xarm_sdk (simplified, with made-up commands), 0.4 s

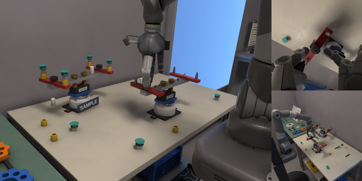R 447 15 175, 0 0 -100, 52 -86 0, 46, tips 0 -37 176, 30 125 157, 0 32 178, -30 123 159. Base. Camera -74 634 428, 64 -68 -34, -71 -70 6
arm.set_servo_cartesian([446.7, 14.9, 175.5, 179.7, 0.0, 31.0])
arm.set_gripper_position(256)
arm.move_thumb(0.0, -36.6, 176.1)
arm.move_index(30.3, 124.8, 156.9)
arm.move_middle(0.0, 32.5, 178.2)
arm.move_ring(-30.3, 122.5, 159.0)
base.move(0.0, 0.0, 0.0)

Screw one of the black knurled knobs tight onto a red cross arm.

arm.set_servo_cartesian([448.0, 19.1, 173.5, 179.7, 0.0, 67.7])
arm.set_gripper_position(247)
arm.move_thumb(0.0, -35.2, 175.7)
arm.move_index(30.3, 124.7, 156.9)
arm.move_middle(0.0, 32.9, 178.1)
arm.move_ring(-30.3, 125.2, 156.4)
base.move(-0.1, 0.0, 0.0)
